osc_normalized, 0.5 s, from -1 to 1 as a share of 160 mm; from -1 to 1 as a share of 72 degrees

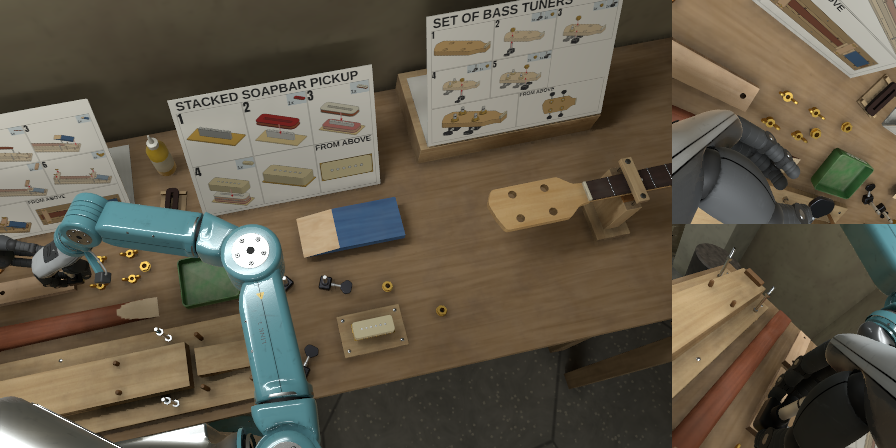R 463 116 199, -1 0 -100, 0 100 0, 24, tips 15 26 125, 23 65 125, 6 65 125. L 522 165 197, -23 -97 -12, -3 -12 99, 24, tips 15 -27 124, 24 -66 125, 6 -66 125. Base. Camera 52 -307 1273, 36 -7 -93, -21 -98 0

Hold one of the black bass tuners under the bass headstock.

[0.000, 0.000, 0.000, 0.000, 0.000, 0.000, 0.80, -0.007, -0.051, 0.019, 0.003, 0.019, 0.006, 0.002, 0.017, 0.010, -0.054, -0.217, -0.014, 0.027, 0.006, -0.007, 0.74, 0.002, -0.048, -0.008, -0.006, 0.018, -0.006, 0.000, 0.015, -0.006, 0.000, 0.000, 0.000]
